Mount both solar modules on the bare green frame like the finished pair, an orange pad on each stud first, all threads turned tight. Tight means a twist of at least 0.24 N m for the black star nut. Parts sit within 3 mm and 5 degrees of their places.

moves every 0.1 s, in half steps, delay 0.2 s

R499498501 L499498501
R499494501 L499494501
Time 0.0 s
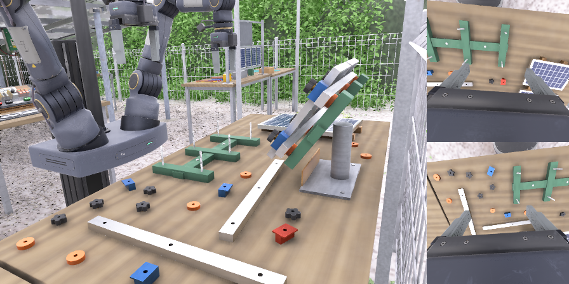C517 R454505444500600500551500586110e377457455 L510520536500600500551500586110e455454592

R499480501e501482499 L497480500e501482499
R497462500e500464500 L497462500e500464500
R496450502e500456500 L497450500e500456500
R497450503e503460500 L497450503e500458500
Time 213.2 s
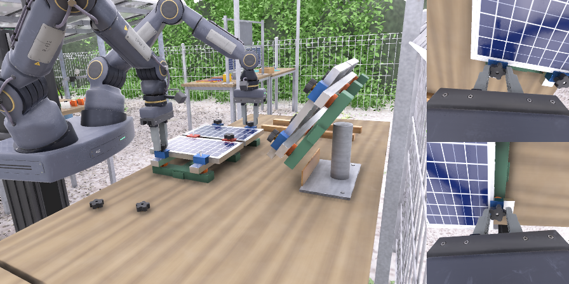C517 R457570472501600500453500412031e431465414 L531570531500600500414500551030e466466536

R497498500500610500500 L499498499500610500500
R497498500500608500500 L499498499500610500500
R497498500500610500500 L499498499500610500500
R497500500500612500500 L499498499500610500500
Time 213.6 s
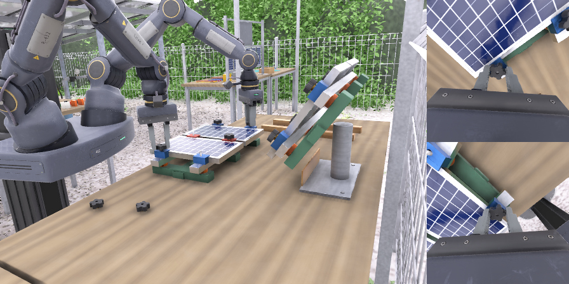C517 R457570472500600500403500477031e429460420 L531570531500600500481500598030e467467543

R497500500500610500500 L499498499499610499500
R497500500500608500500 L499498499499610499500
R497500500500612500500e493486529 L499498499500612500500
R497500500500610500500 L499498499500608500500
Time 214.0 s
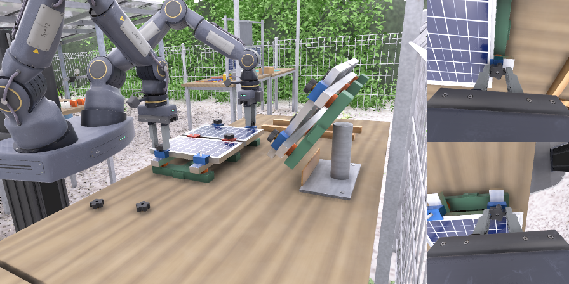C517 R457570472500600500412500548031e426454427 L531570531500600500551500586030e468468550

R497500500500608500500 L499498499499608499500
R497500500501610499500 L499498499499612499500
R499500499501612499500 L497498497501612499500
R499500499501610501500 L497498497501608499500
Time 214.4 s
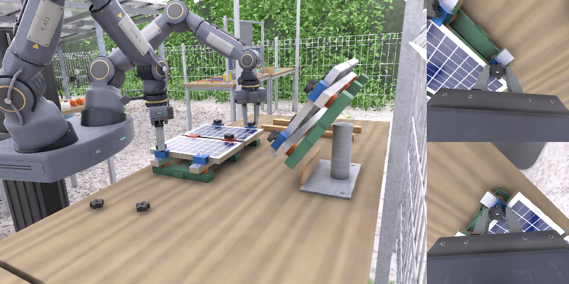C517 R457570472500600500487500599031e424451434 L531570531500600500600500510030e469470556

R499500499501610501500 L497498497499610499500
R499500499500610500500 L497498497499612499500
R499500499500610500500 L497498497499610499500
R499500499500600500500e493494532 L497498497499602499500
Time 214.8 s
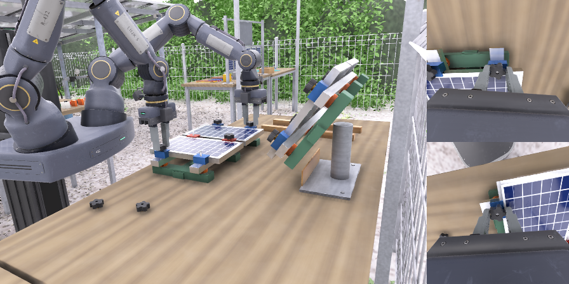C517 R457570472500600500566500575031e421448443 L531570531500600500573500432030e469473561

R497498500500562500500 L499498499499564499500
R497498500500522500500 L499498499499522499500
hold
hold
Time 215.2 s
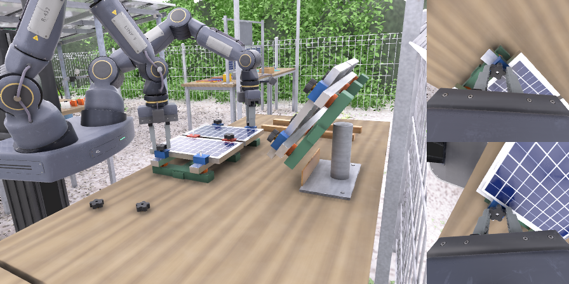C517 R457570472500600500599500517031e419446450 L531570531500600500513500401030e470476565

R497498500500500500513 L499498499499500499513
hold
hold
hold
hold
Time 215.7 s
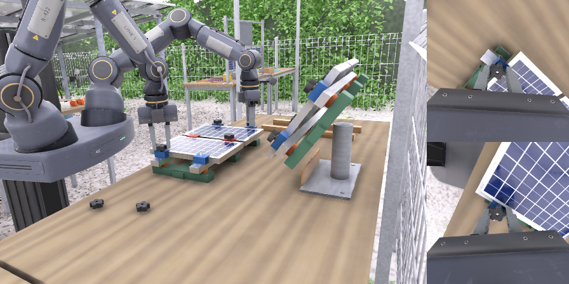C517 R457570472500600500599500515031e419446450 L531570531500600500511500401035e470476565

R499500499
R499500499500474500500 L497498500500474500500
R497500500500430500500 L497498500500430500500
R497498497501400499500 L499498499500400500500
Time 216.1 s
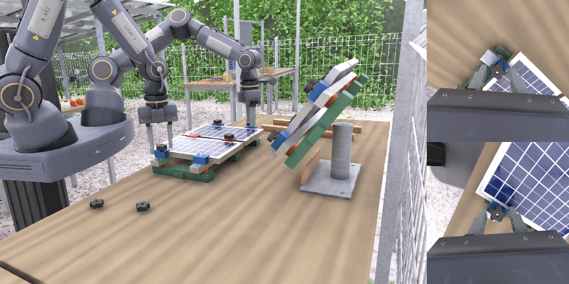C517 R457570472500600500598500517044e419446450 L531570531500600499514499401043e470476566

R497498497501392499500 L499498499500392500500
R497500500499388499500 L499496499500388500500
R497500500499392499500 L497496500500390500500
R496498499500390500500 L497498500500390500500
